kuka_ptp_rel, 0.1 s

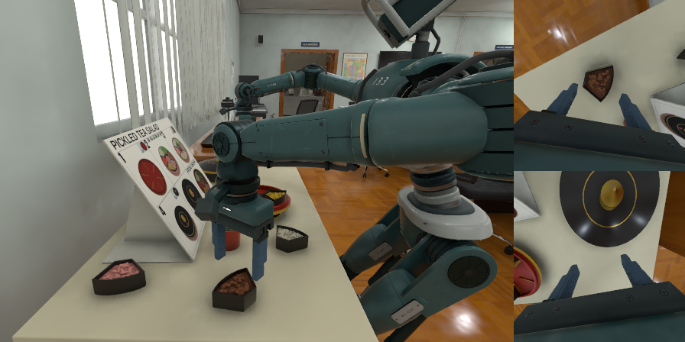R joints 110 38 -118 80 -71 78 18, 538 -245 142, -1 1 -100, 31 -95 -1, 76. L joints 101 82 -112 112 -93 80 -86, 378 403 75, 0 0 -100, 90 -43 0, 76. Torso joints 338. Base. Camera 267 783 359, 20 -94 -29, -98 -21 1

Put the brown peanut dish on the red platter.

R: PTP_REL {A1 -0.01, A2 -0.05, A3 0.00, A4 -0.05, A5 0.02, A6 0.02, A7 -0.01}
L: PTP_REL {A1 -0.74, A2 -0.04, A3 -0.35, A4 -0.40, A5 -0.40, A6 -0.98, A7 -0.78}
